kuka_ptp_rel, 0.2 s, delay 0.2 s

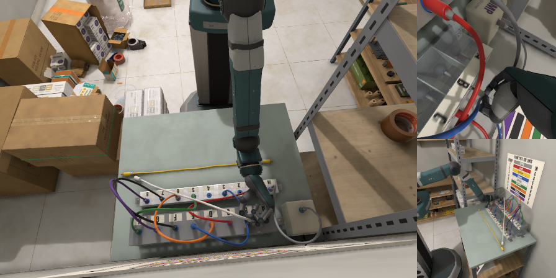R joints -8 68 82 -47 -80, 816 82 138, 83 -47 -29, 50 87 0, 0, tips 17 37 106, 19 54 109, 7 45 63. Torso joints 707. Base. Camera 884 -10 827, -44 -3 -90, -1 100 -3

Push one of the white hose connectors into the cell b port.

PTP_REL {A1 0.00, A2 0.50, A3 -0.13, A4 -0.40, A5 0.14}
GRIP(0.1)
